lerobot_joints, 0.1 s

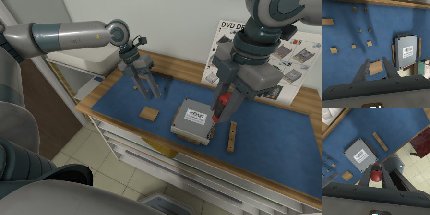R joints 113 21 -88 123 -66 87 -29, 411 -24 202, -1 0 -100, -75 -66 1, 32. L joints 93 63 -91 120 -75 71 54, 506 238 78, -1 -40 -92, -2 -92 40, 50. Torso joints 589. Camera 126 32 509, 59 25 -77, 39 -92 0
{"right_j1.pos": 113.4, "right_j2.pos": 20.6, "right_j3.pos": -88.2, "right_j4.pos": 122.9, "right_j5.pos": -65.8, "right_j6.pos": 86.7, "right_j7.pos": -29.3, "right_grip.pos": 25, "left_j1.pos": 93.0, "left_j2.pos": 62.8, "left_j3.pos": -91.5, "left_j4.pos": 120.1, "left_j5.pos": -74.7, "left_j6.pos": 70.9, "left_j7.pos": 53.5, "left_grip.pos": 39, "t1.pos": 588.5}

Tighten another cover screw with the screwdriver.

{"right_j1.pos": 108.9, "right_j2.pos": 20.4, "right_j3.pos": -82.9, "right_j4.pos": 123.1, "right_j5.pos": -67.5, "right_j6.pos": 91.9, "right_j7.pos": -66.0, "right_grip.pos": 18, "left_j1.pos": 93.0, "left_j2.pos": 62.8, "left_j3.pos": -91.4, "left_j4.pos": 120.0, "left_j5.pos": -74.6, "left_j6.pos": 70.9, "left_j7.pos": 53.5, "left_grip.pos": 39, "t1.pos": 588.3}
